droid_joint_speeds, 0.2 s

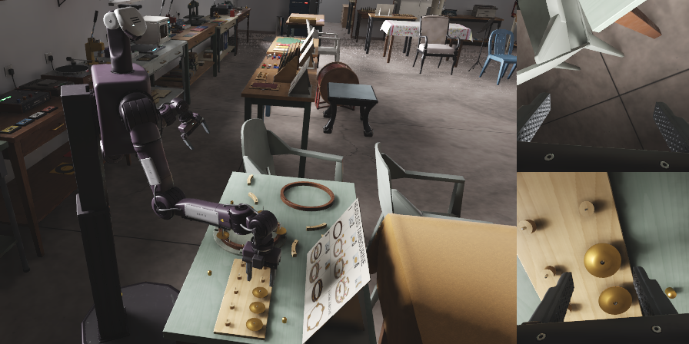R joints 10 13 49 84 7 -100 73, 356 -588 78, 0 0 -100, 76 -65 0, 63. L joints -21 -6 16 137 -2 -87 -79, 399 319 195, 46 13 -88, -78 -41 -47, 110. Torso joints 826. Base. Camera -60 -1523 973, 35 82 -45, 93 -37 3

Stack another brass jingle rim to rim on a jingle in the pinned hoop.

[0.00, -0.02, 0.00, -0.11, 0.01, 0.13, -0.01, 0.43, 0.00, 0.00, 0.00, 0.00, 0.00, 0.00, 0.00, 0.00, 0.000, 0.000, 0.000, 0.00]
